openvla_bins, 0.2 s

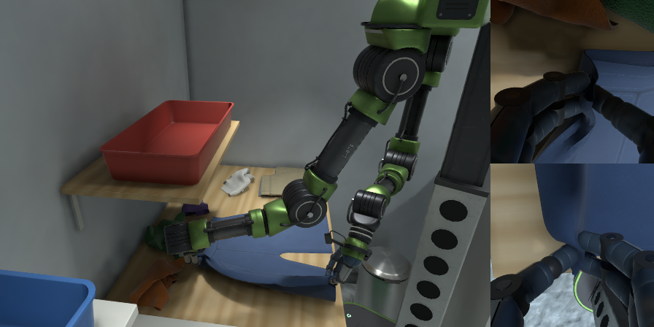R 248 326 936, -36 83 43, 15 -41 90, 0, tips 0 -3 145, 12 12 146, -12 12 146. L -162 315 1083, 1 73 68, 15 -67 72, 0, tips 0 18 142, 12 5 143, -12 5 143. Base. Camera 806, 0 -90 -43

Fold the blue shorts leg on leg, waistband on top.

130 111 142 126 126 135 0 128 128 128 128 128 128 128 128 128 130 119 136 134 128 128 0 128 128 128 128 128 128 128 128 128 128 128 128
